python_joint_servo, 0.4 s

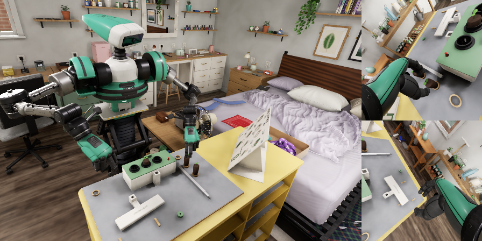R joints 73 68 -62 100 84 -63 -1, 534 -286 1074, -1 0 -100, 87 50 -1, 41, tips 14 19 124, 24 75 126, 6 75 125, -10 40 66, -22 39 59. L joints 25 52 -38 118 44 -62 17, 449 158 912, 1 0 -100, -86 51 -1, 44, tips 15 -17 125, 24 -76 126, 6 -76 126, -10 -40 67, -22 -39 60. Torso joints 328. Base. Camera 1116 -424 1583, -69 54 -48, 59 80 6
right.servo_j([1.267, 1.186, -1.087, 1.737, 1.472, -1.105, -0.011])
right.gripper.move(0.041)
right.move_thumb(0.014, 0.019, 0.124)
right.move_index(0.024, 0.075, 0.126)
right.move_middle(0.006, 0.075, 0.125)
right.move_ring(-0.010, 0.040, 0.066)
right.move_little(-0.022, 0.039, 0.059)
left.servo_j([0.430, 0.911, -0.658, 2.067, 0.770, -1.079, 0.294])
left.gripper.move(0.044)
left.move_thumb(0.015, -0.017, 0.125)
left.move_index(0.024, -0.076, 0.126)
left.move_middle(0.006, -0.076, 0.126)
left.move_ring(-0.010, -0.040, 0.067)
left.move_little(-0.022, -0.039, 0.060)
torso.move(0.328)
base.move(0.000, 0.000, 0.000)

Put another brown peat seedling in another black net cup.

right.servo_j([1.267, 1.185, -1.087, 1.737, 1.467, -1.105, -0.009])
right.move_thumb(0.015, 0.019, 0.124)
right.move_little(-0.022, 0.039, 0.060)
left.servo_j([0.417, 0.910, -0.663, 2.057, 0.760, -1.062, 0.290])
left.gripper.move(0.043)
left.move_ring(-0.010, -0.041, 0.067)
left.move_little(-0.021, -0.039, 0.060)
